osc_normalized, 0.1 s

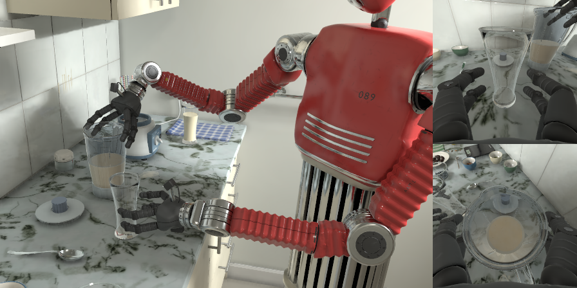R 495 -515 187, 69 27 -67, 36 -93 0, 126, tips 18 -79 142, 18 75 145, -18 75 145, -18 -75 145. L 529 -244 85, 50 -84 -21, -86 -51 0, 73, tips 18 46 147, 18 -44 147, -18 -44 147, -18 44 147. Camera 889 613 651, -53 -76 -38, -83 56 5

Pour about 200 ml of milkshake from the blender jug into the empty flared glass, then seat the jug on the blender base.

[0.007, 0.001, -0.020, 0.000, 0.000, 0.000, -1.00, 0.000, 0.059, 0.026, 0.000, -0.079, 0.025, 0.000, -0.079, 0.025, 0.000, 0.079, 0.025, 0.022, -0.029, 0.001, 0.000, 0.000, 0.000, -0.21, 0.000, 0.006, 0.000, 0.000, 0.000, 0.000, 0.000, 0.000, 0.000, 0.000, 0.000, 0.000]
